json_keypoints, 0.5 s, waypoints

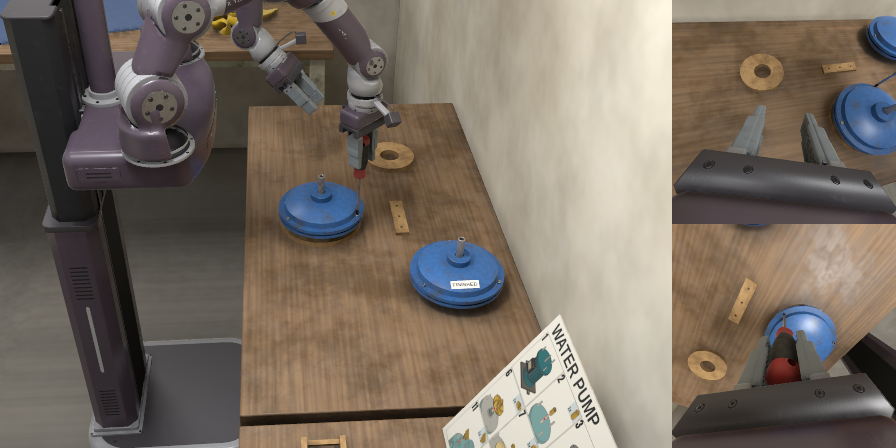R 451 -46 200, 0 0 -100, -74 -68 0, 33. L 369 249 170, 68 -24 -69, -34 -94 0, 48. Base. Camera 261 -1403 1080, 8 79 -61, 100 -9 2
{"right": {"points": [450.5, -45.6, 319.7, 470.2, -28.0, 199.7, 431.1, -64.0, 199.8]}, "left": {"points": [287.5, 278.6, 252.9, 357.2, 217.5, 169.4, 380.4, 281.1, 169.7]}, "base": [0.0, 0.0, 0.000]}

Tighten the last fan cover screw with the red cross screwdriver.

{"right": {"points": [445.9, -45.6, 317.7, 465.9, -50.2, 197.5, 423.4, -40.8, 198.0]}, "left": {"points": [288.0, 278.3, 252.6, 357.6, 217.3, 169.1, 380.9, 280.9, 169.4]}, "base": [-0.3, -0.2, 0.000]}
